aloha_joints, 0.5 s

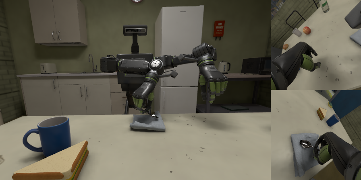R joints 88 -13 -94 59 -125 99 -71, 550 87 792, 0 0 -100, 77 -63 0, 0, tips 17 38 106, 20 52 107, 6 45 64, -10 42 57, -22 42 52. L joints 106 63 -104 98 72 -61 46, 558 340 861, 0 0 -100, -100 -8 0, 15, tips 15 -26 124, 15 -68 126, 7 -44 75, -10 -41 66, -22 -39 59. Torso joints 264. Camera 1056 93 989, -98 -9 -18, -9 100 -2
[1.848, 1.097, -1.821, 1.711, 1.249, -1.062, 0.798, 0.16, 0.015, -0.026, 0.124, 0.015, -0.068, 0.126, 0.007, -0.044, 0.075, -0.010, -0.041, 0.066, -0.022, -0.039, 0.059, 1.535, -0.220, -1.644, 1.021, -2.175, 1.723, -1.237, 0.00, 0.017, 0.038, 0.106, 0.020, 0.052, 0.107, 0.006, 0.045, 0.064, -0.010, 0.042, 0.057, -0.022, 0.042, 0.052, 0.264]

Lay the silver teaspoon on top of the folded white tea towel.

[1.848, 1.098, -1.821, 1.711, 1.250, -1.061, 0.797, 0.15, 0.015, -0.026, 0.124, 0.015, -0.068, 0.125, 0.007, -0.044, 0.074, -0.010, -0.041, 0.066, -0.022, -0.039, 0.059, 1.500, -0.266, -1.670, 0.953, -2.193, 1.686, -1.232, 0.00, 0.018, 0.041, 0.105, 0.020, 0.050, 0.106, 0.006, 0.045, 0.064, -0.011, 0.042, 0.057, -0.022, 0.042, 0.052, 0.264]
